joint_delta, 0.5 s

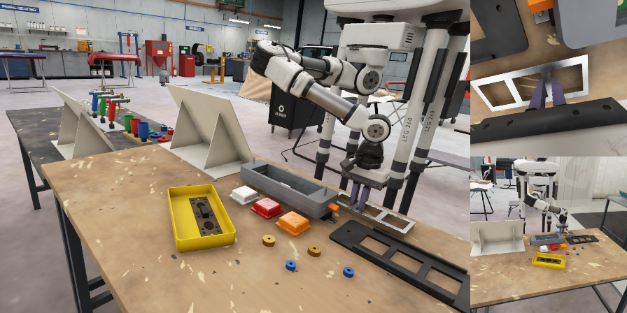R joints 27 100 -113 138 -101 67 110, 490 186 20, 0 0 -100, 2 -100 0, 13. Torso joints 683. Base. Camera 1222 463 407, -63 -69 -36, -75 65 6

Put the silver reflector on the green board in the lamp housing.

R583578645532656537425495 B500500500
